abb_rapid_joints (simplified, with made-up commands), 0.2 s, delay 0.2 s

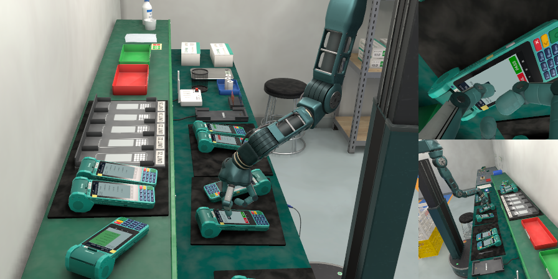R joints -46 6 76 -39 -73 -77, 384 232 61, 12 20 -97, -74 68 4, 10, tips 0 1 152, 17 10 113, -17 10 113. Torso joints 813. Base. Camera 385 1474 906, 4 -89 -44, -100 -6 3
MoveAbsJ [-46.3,5.9,75.6,-39.4,-72.7,-76.9], v10, fine, tool0;
g_MoveTo 9.9;
Set_thumb [0.0,1.1,152.2];
Set_index [16.7,9.6,112.7];
Set_middle [-16.7,9.6,112.7];
Set_torso [813.3];
Set_base [0.0,0.0,0.0];

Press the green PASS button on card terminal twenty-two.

MoveAbsJ [-41.8,4.1,87.7,-40.7,-85.3,-88.0], v300, fine, tool0;
g_MoveTo 9.3;
Set_thumb [0.0,-0.8,153.1];
Set_index [16.9,9.6,112.7];
Set_middle [-16.9,9.6,112.7];
